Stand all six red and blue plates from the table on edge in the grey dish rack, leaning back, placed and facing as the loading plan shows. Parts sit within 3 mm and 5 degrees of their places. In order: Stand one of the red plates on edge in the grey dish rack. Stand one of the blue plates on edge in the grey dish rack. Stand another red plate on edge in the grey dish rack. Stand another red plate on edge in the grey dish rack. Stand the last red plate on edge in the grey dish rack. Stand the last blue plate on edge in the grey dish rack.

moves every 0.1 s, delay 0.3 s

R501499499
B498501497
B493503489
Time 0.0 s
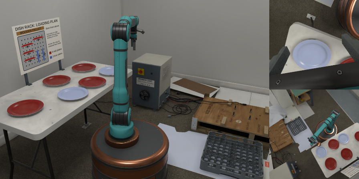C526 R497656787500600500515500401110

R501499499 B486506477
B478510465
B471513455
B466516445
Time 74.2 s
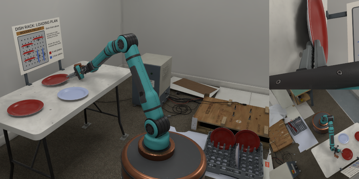C526 R358707741409534477467406492004

R503485499501500497500
R505471500502500494500
R511454501503500490500
R514447503503500489500
R513457502503501491500
hold
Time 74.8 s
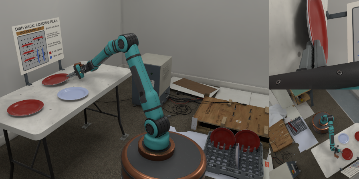C526 R358702741410538478463408491004

R503489500
hold
hold
hold
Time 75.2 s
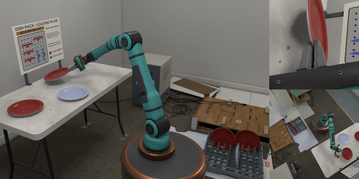C526 R362691742415548479453412489004

R511495502500501502500
R523493506500502502500
R539489512500504501500
R551487516500506500500
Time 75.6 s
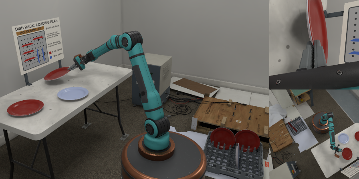C526 R362690742415548480453412489004

R560486520500507500500
R565484523500509500500
R567484525500509499500
R568483527500510499500
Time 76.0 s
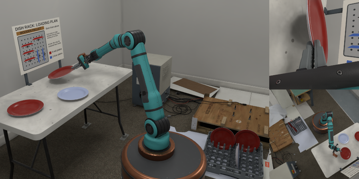C526 R372688745414547483453412490004

R568482529500510499500
R569482530500511498500
R569482531500511498500
R568482532499511498500
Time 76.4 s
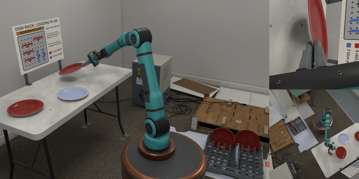C526 R392683753413548491452412495004

R568482532499511498500
R568482532499512498500
R568482532500512498500
R568481531500512498500
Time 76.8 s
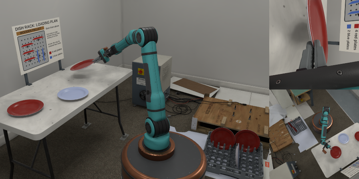C526 R417678764414551502449414502004

R568482531500512498500
R569483531499512497500
R570483530499512497500
R571483529499511497500
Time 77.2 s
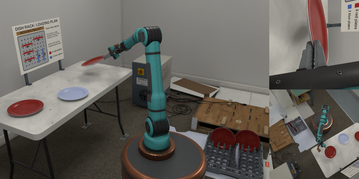C526 R438672775416553513448415510004

R571484528500511497500
R572486527499511496500
R573488525499511496500
R574489523499511496500
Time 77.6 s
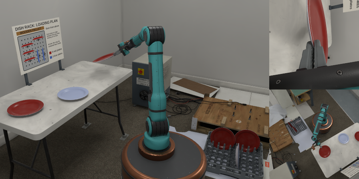C526 R458668783420556522447417517004

R575491520499511495500
R575493518499510495500
R576496515498509494500
R577499513498508494500
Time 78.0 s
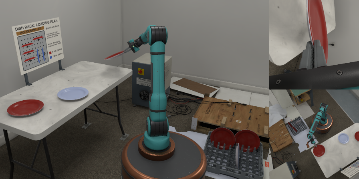C526 R483664792426560531445420525004

R578503509498508493500
R578507506498507493500
R577510502497506492500
R577514499497504492500
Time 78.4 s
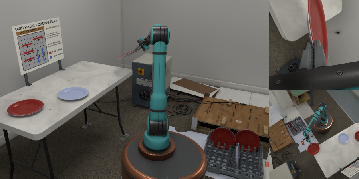C526 R504664797433565536443424532004

R576518496496503491500
R575522493496502491500
R573526489495501490500
R571529487495499490500
